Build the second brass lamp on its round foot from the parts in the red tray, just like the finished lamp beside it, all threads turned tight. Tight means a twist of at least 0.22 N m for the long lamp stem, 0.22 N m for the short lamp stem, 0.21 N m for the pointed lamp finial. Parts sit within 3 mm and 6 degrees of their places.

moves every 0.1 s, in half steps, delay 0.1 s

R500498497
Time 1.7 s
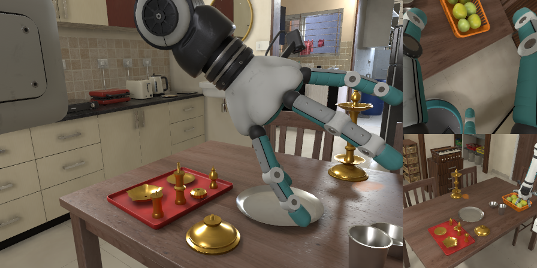C514 R538522333575565490471520406158t500410647i585472647m553573647r447573647l415472647e476382321

B503502500
B511506500
B521511500
B531517500
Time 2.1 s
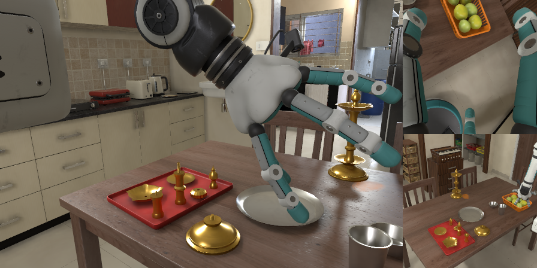C514 R538521336575565490471520406158t500410647i585472647m553573647r447573647l415472647e475382323

B538521500
B543524500
R498500501 B545525500
B545524500
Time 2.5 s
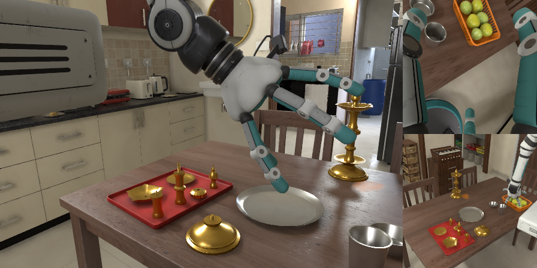C514 R538522356575565490471520406158t500410647i585472647m553573647r447573647l415472647e475382341

B542522500
B536519500
B528515500
B518510500
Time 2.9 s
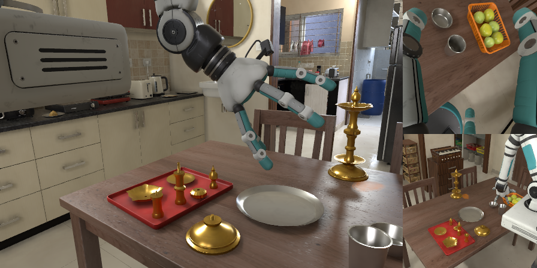C514 R538522377575565490471519406158t500410647i585472647m553573647r447573647l415472647e475382362

B508505500
hold
hold
hold
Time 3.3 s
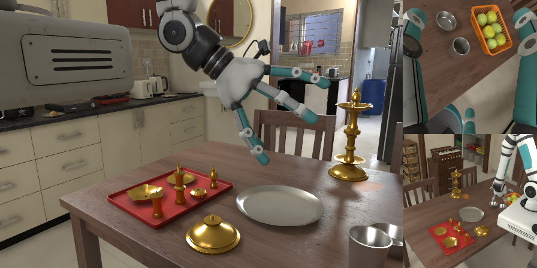C514 R537521380575565490471520406158t500410647i585472647m553573647r447573647l415472647e474382368

hold
hold
hold
hold
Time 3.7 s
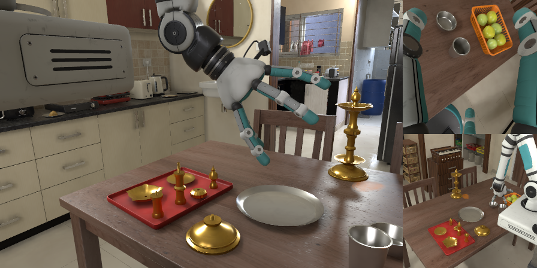C514 R537522380575565490471519406158t500410647i585472647m553573647r447573647l415472647e475382368

R506500510502506499500t500501500i499500500m499499500r501499500l501500500
R516500528502512499500t500505500i495502500m497496500r503496500l505502500
R521502548503520500500t500508500i492503500m495493500r505493500l508503500
R518504564507526502500t500510500i490503500m494492500r506492500l510503500
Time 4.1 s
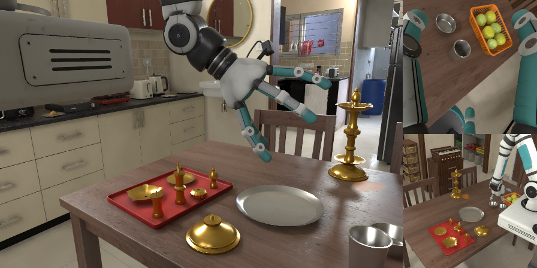C514 R540522384575565486465520409157t500413647i582473647m551570647r449570647l418473647e475383370

R508508583510530505500t500510500i490503500m494492500r506492500l510503500
R496512599511532509500t500508500i490503500m494492500r506492500l510503500
R479516608512532514500t500506500i490503500m494491500r506491500l510503500
R465518607514528517500t500505500i490503500m494491500r506491500l510503500
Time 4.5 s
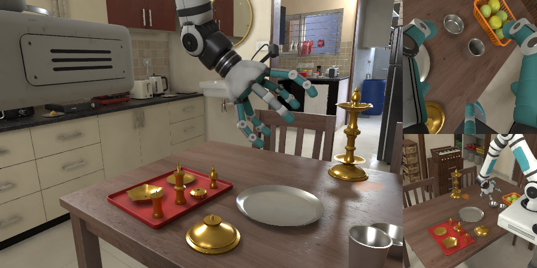C514 R540524404567570474444524421133t500425647i570477647m543560647r457560647l430477647e474389380

R454520603516524518500t500506500i496501500m498497500r502497500l504501500
R449520600517522520500t500507500i496501500m498497500r502497500l504501500
R445522595517518520500t500503500i500501500m499500500r501500500l500501500
R441522594517516520500t500503501i488504500m492490500r508490500l512504500
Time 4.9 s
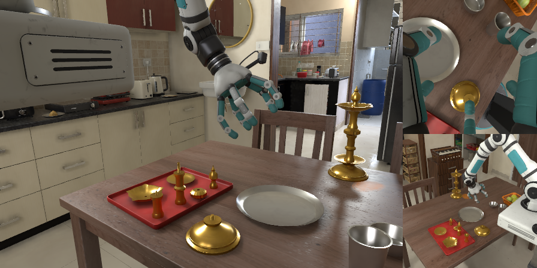C514 R529529427551581471427523436118t500432647i563479647m540554647r460554647l437479647e472396390

R439522592516514521500t500498500i500501500m500500499r500500499l500500499
R437524589516512521500t500501500i499500500m500499500r500499500l501500500
R434524586517510522500t500503499
R431524586517510522500l499500500
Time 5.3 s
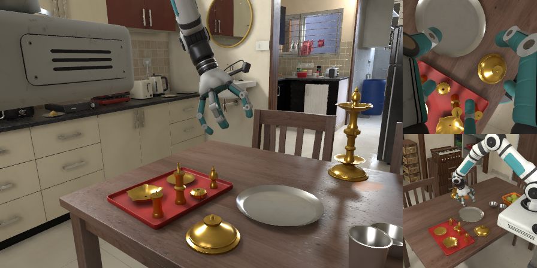C514 R515535448536590476418518446114t500433647i560481647m537552647r463552647l440480647e468403397

R430526584517508522500
R430526581518506521500
R429526580517506520500
R428526576516506521500
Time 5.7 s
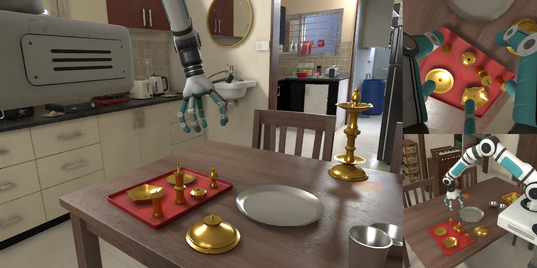C514 R499541468520597486413511452112t500436647i560480647m538552647r462552647l439480647e465410404

R433526569516504521500
R439522561514504519500
R451518548512504514500
R462514536509502511500
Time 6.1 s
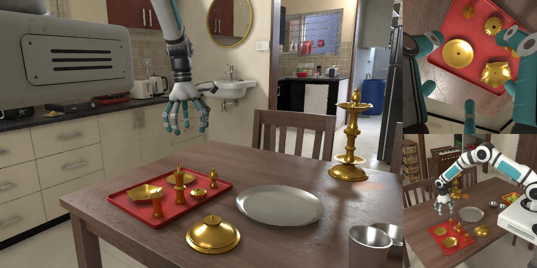C514 R483547484505600496410503456112t500436647i560480647m538552647r462552647l439480647e462419409

R474508522508500509500
R485506510505500506500
R495500504
R500498500
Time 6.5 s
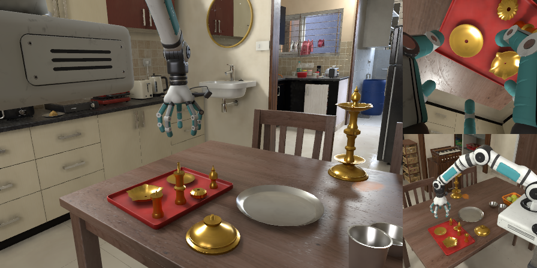C514 R478549489500600500410500457112t500436647i560480647m538552647r462552647l439480647e461422411

hold
hold
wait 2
R500496494
R502496493
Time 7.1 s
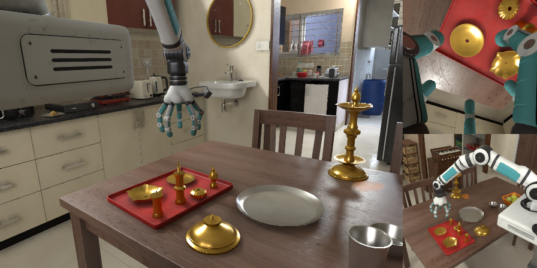C514 R478549489500600500410500457112t500436647i560480647m538552647r462552647l439480647e461422411

R502496496
hold
hold
R495510504
R492526509
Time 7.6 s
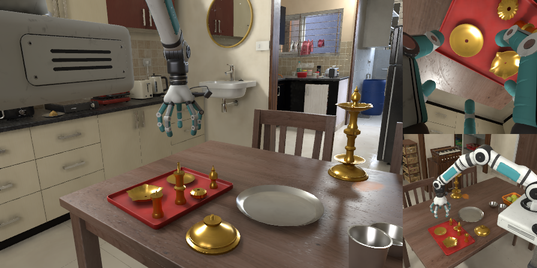C514 R478549489500600500410500457112t500436647i560480647m538552647r462552647l439480647e461422411

R489546512
R491560511500498500500
R494578505
R498590501501498502500
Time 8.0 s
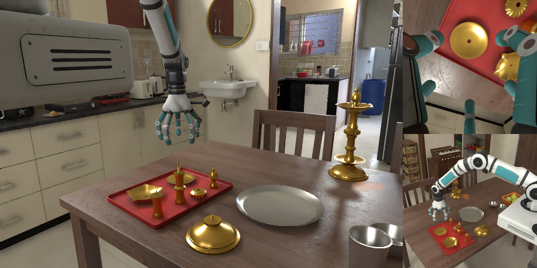C514 R476559492500600499410500456112t500436647i560480647m538552647r462552647l439480647e460431415

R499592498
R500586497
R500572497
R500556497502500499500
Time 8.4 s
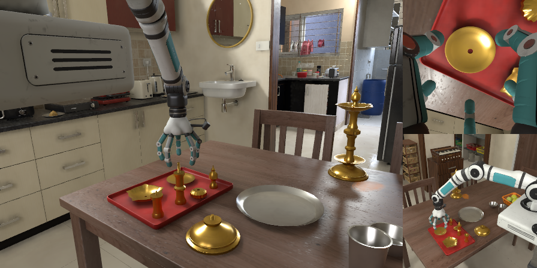C514 R475579493499600499411499455112t500436647i560480647m538552647r462552647l439480647e460448418

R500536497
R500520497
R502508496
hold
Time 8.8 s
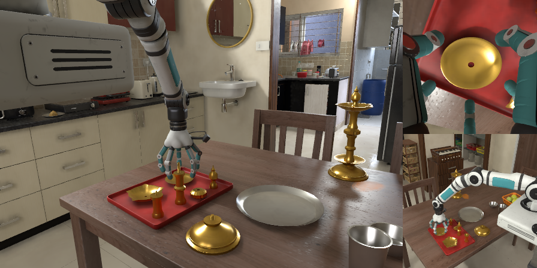C514 R475588492500600500411500455112t500436647i560480647m538552647r462552647l439480647e460457418

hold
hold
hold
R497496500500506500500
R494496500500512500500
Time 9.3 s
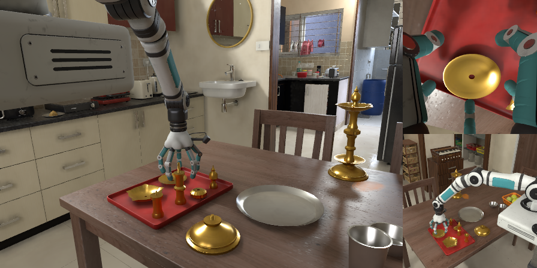C514 R475589492500600500411500455112t500436647i560480647m538552647r462552647l439480647e460457418

R490498498500518500500
R487498498500524500500
R485498497500532500500
R485496497501536502500
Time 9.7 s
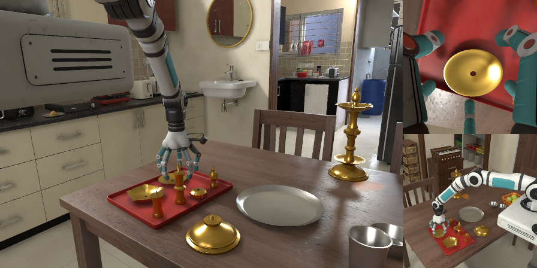C514 R473589493500600499405500468112t500436647i560480647m538552647r462552647l439480647e459457418

R485496497501536502500
R485498497500532500500
R486500499500528500500
R489498499500522500500
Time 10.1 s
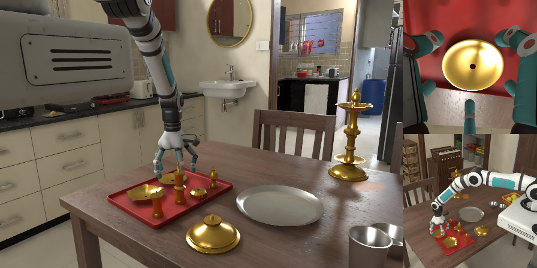C514 R470589493500600500400500494112t500436647i560480647m538552647r462552647l439480647e458456419

R493498498500514500500
R497498497500508500500
R499498496500504500500
hold
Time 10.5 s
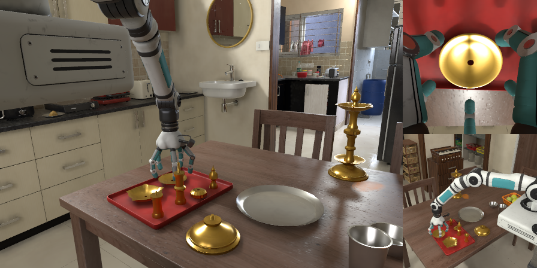C514 R468589493500600500400500506112t500436647i560480647m538552647r462552647l439480647e457456419

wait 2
Rt500503500i498501500m498498500r502498500l503501500
Rt500507500i494502500m496495500r504495500l506502500
Rt500510500i491503500m494492500r506492500l510503500
Rt500511500i489503500m493491500r507491500l511503500
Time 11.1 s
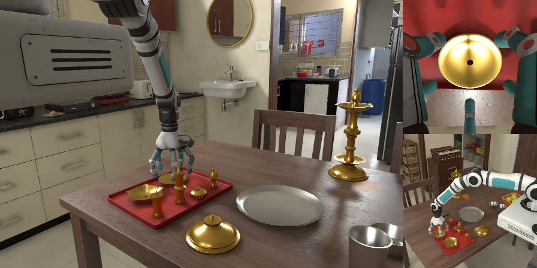C514 R468589493500600500400500507105t500440647i557481647m536549647r464549647l443482647e456456419

Rt500511500i489504500m493491500r507491500l511504500
Rt500502499i496501499m498497499r502497499l504501499
Rt500511497i484505496m490486496r510486496l516505496
Rt500502500i498501500m499498500r501498500l502500500
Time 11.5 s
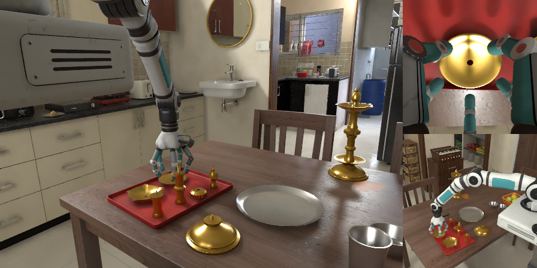C514 R468589493500600500400500507084t500450646i547485647m529541647r471541647l453485646e456456419

Rt500501500i498501500m499498500r501498500l502501500
Rt500509499i487504498m492489498r508489498l512504498
Rt500500501i501500501m500501501r500501501l498500501
Rm501502501r499502501l497499501
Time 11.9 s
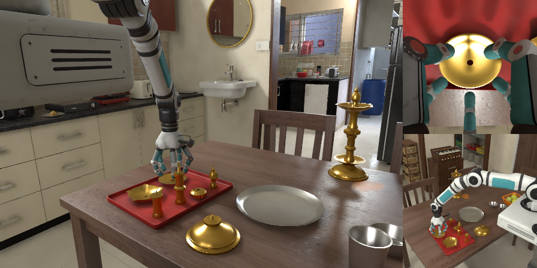C514 R468589493500600500400500507065t500458645i537488645m523532645r477532645l463488645e456456419

R502498499500504500500
R500498497500510500500
R500500497500518500500i502499500
R500502497500526500500
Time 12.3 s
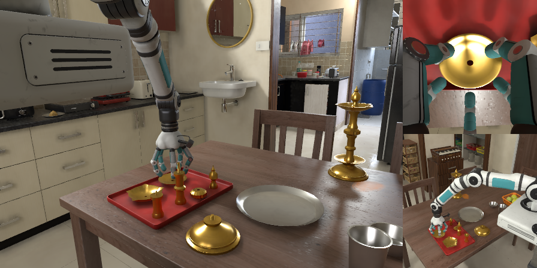C514 R468589493500600500401500512075t500454647i543486647m526537647r474537647l457486646e456456419

R500504497500530500500
R500502497502532499500
R502502499503534500500
R500502497501534502500
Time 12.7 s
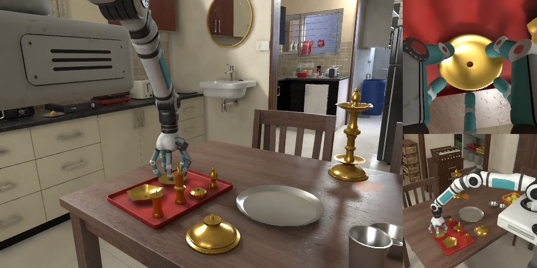C514 R468590493500600500406500535075t500454647i544486647m527537647r473537647l456486646e456457419

R502506496500528500500
R500510497500518500500
R500512497500508500500
R500508497
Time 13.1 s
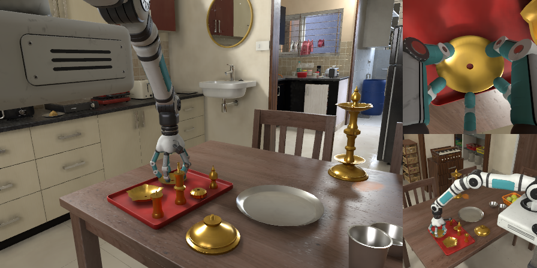C514 R468592493500600500414500551075t500454647i544486647m527537647r473537647l456486646e456459419

R503504495
R506500492
R511500488
R512500487
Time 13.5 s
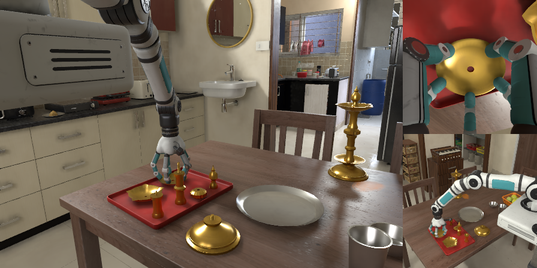C514 R468593492500600500414500551075t500454647i543486647m527537647r473537647l457486646e457460419

R512500487
R511500488
R509500487
R509500487i503498501l498499501
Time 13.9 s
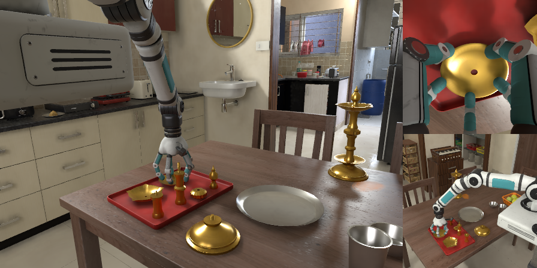C514 R471593490500600500414500551075t500454647i542487646m527537647r473537647l457486646e458458419

R509498489l499499501
R505494493
R502490499l501500500
R500486500i503498500
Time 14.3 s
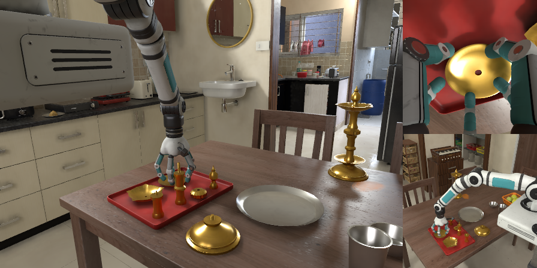C514 R472593489500600500414500551075t500454647i544486647m527537647r473537647l455485647e459457418

R499488498i500500499
hold
Ri499501500
R502496499
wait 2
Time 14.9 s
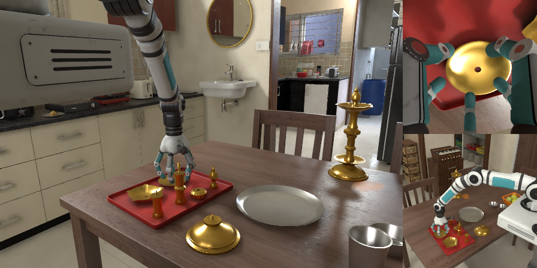C514 R472591489500600500414500551075t500454647i544486647m527537647r473537647l456485647e459455419

Rt500499500i501499500m501501500r499501500l499500500
Rt500495500i504498500m503504500r497504500l495499500
Rt500492500i508497500m505507500r495507500l492498500
Rt500489500i510497500m507509500r493509500l490497500
Rt500489500i511497500m507510500r493510500l489496500
Rt500489500i511497500m507509500r493509500l489496500
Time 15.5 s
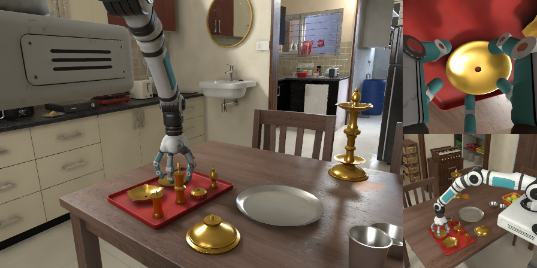C514 R472591489500600500414500551090t500447647i550483647m531543647r469543647l450484647e459455418

hold
hold
hold
hold
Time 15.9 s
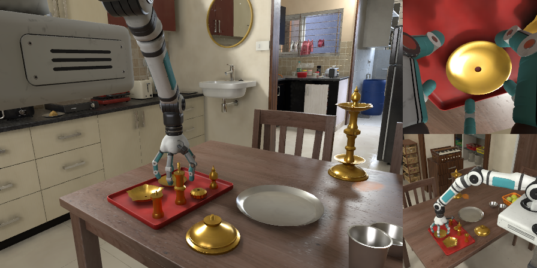C514 R472591489500600500414500551110t500437647i560481647m537551647r463551647l440480647e459455418

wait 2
R497496497500506500500t500503500i498501500m499498500r501498500l502501500
R495494497500510500500t500504500i495501500m497496500r503496500l504501500
R490492498500516500500t500511499i486504499m491488499r509488499l514505499
R489490499500520500500t500501500i499500500m499500500r501500500l501500500
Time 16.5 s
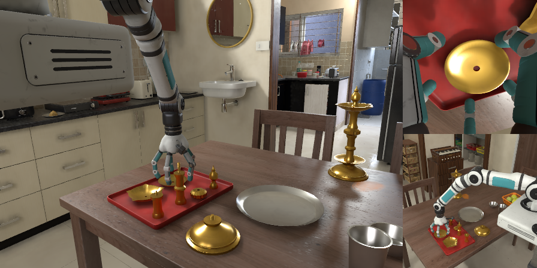C514 R471591489500600500417500556106t500439647i558481647m536549647r464549647l441481647e459455419

R489488499500520500500t500498500r498502500
R490490501500516500500l494498500
R493494498501512502500
R495496497501508502500m501501500
